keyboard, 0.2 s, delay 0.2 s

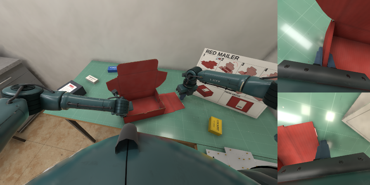R 294 539 426, 1 100 0, 97 -1 26, 0. L -100 527 333, -13 85 50, 97 0 26, 9. Base. Head -5 49. Camera 552, 0 75 66, 100 0 0

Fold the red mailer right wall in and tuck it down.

R> d1 r5 w1 L> x5
